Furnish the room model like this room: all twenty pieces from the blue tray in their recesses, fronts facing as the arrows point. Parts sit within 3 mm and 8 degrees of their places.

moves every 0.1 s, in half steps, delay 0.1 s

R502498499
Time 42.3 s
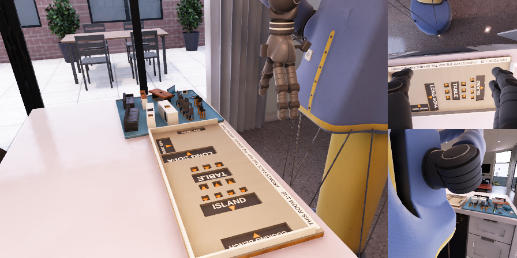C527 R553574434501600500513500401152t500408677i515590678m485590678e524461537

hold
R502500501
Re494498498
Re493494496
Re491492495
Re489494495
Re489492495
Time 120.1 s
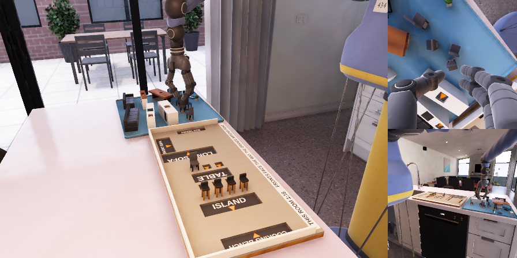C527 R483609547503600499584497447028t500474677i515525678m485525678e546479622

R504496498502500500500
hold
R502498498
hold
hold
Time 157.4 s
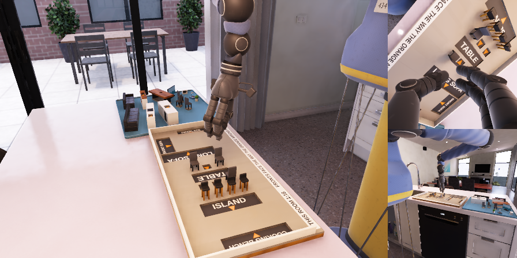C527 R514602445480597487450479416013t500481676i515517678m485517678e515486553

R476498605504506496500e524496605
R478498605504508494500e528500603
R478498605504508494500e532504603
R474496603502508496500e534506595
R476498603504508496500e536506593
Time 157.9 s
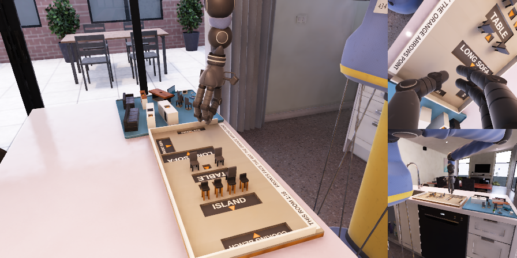C527 R508602473484598490444483419013t500481676i515517678m485517678e522485581

R476496603504508496500e540504589
R478500603504508496500e544506589
R478496605502508494500e548506587
R478496605502506494500e550506585
R476498605502506496500e550504575
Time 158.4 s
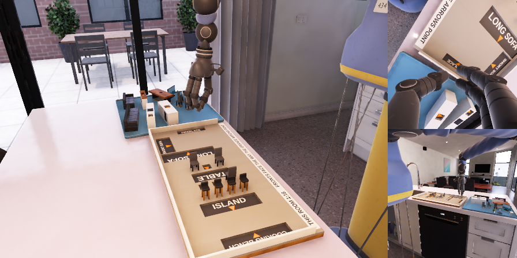C527 R501602502488599493438487423013t500481676i515517678m485517678e533486605

R476498605504508496500
R478496603504508496500
R478498601502508494500
R478498603502508494500e549508559
R478502603502508496500e545504549
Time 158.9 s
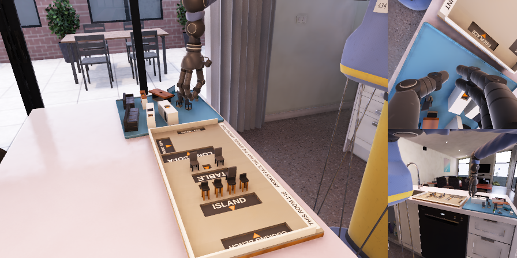C527 R494602531493600495432491427013t500481676i515517678m485517678e547488625

R478504597504506496500
R482510582502506496500
R485516562502506498500
R491520540
R496520520502502500500
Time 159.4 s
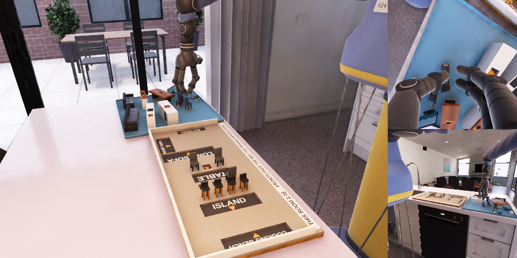C527 R489605552496600496428494431013t500481676i515517678m485517678e557490636

R502512508
hold
hold
hold
R502496498
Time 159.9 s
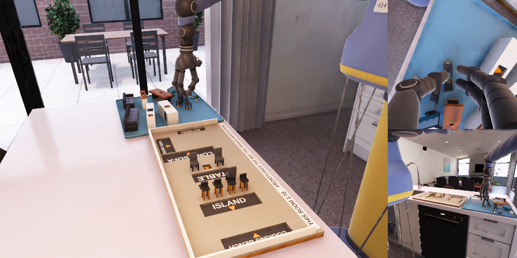C527 R489609555496600497427495431013t500481676i515517678m485517678e558491637

hold
R500494496
hold
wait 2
R504504500
R504514502
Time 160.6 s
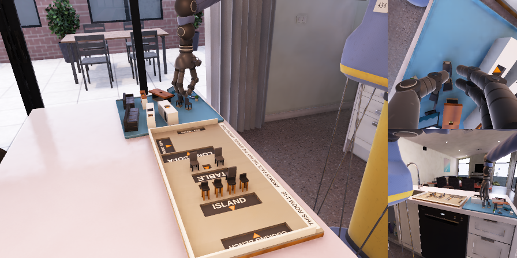C527 R489608555496600497427495431013t500481676i515517678m485517678e558491636

R504520502
R504522500
R504518500e496502496
R502512498e496500496
hold
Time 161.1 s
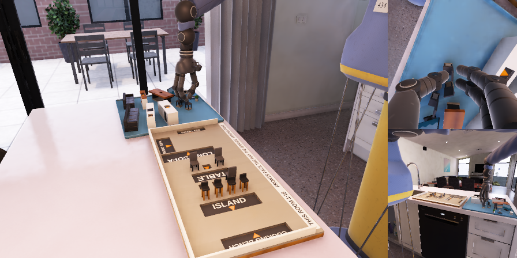C527 R489614556497600497427495431013t500481676i515517678m485517678e557493636

R504500498
Rt500504500i500496500m500496500
Ri500495500m500495500
Rt500504500m500495500
Rt500504500i500495500m500495500
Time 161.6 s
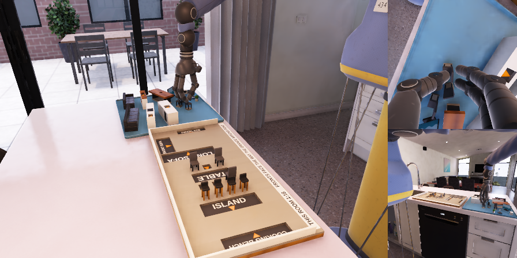C527 R489615556496600497427495431008t500484676i515514678m485515678e557493636

Rt500504500i500495500m500495500
Rt500504500i500495500m500495500
Rt500502499i500498499m500498499
Rt500507496i500495497m500495497
Rt500511494i500492495m500492495
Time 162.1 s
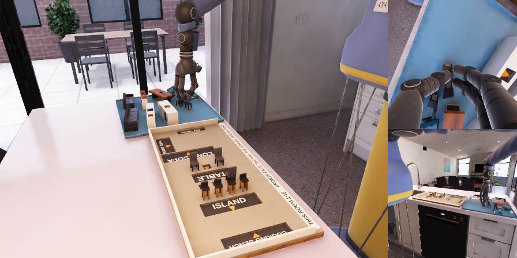C527 R489615555496600497427495431001t500487677i515510679m485511679e557493636

Rt500512495m500491496
Ri500491496
hold
hold
R504476498500498500500m500491496
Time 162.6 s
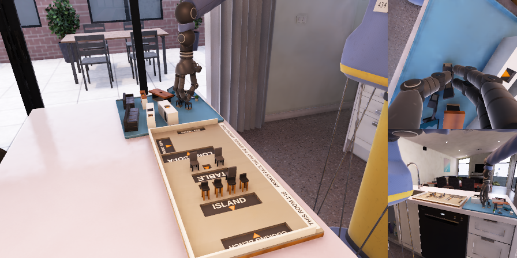C527 R489615556496600497427495431000t500488676i515510677m485510678e557493636

R504452494500496500500
R508428480498490500500
R509416460498484500500
R512424434498480500500e479468476
R516442412498480498500e465466463
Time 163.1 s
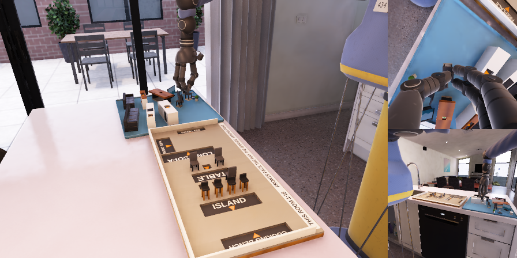C527 R490599550496600495434493425000t500488676i515510677m485510678e558489636

R516462398498480498500e453460445
R518480394498478500500e451462439
R519490392498478500500e451478439
R521494391496480498500e450494437
R519496390496480498500e450494433
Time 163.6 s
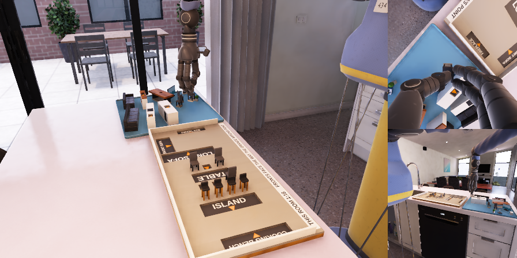C527 R494593522498600492450492414000t500488676i515510677m485510678e546479622

R519498392496480500500e452496429
R519498389496478500500e454498429
R519496389496478500500e456500427
R519496392496480498500e458500425
R519496390496480498500e460500423
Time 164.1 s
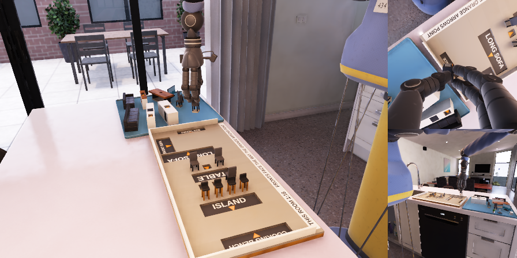C527 R498593492500599490468490406000t500488676i515510677m485510678e532477601

R519498390496480500500e462502417
R519498392496480500500e466504419
R519496392496480498500e468504413
R519496392496478498500e470506409
R519498390496478498500e474504409
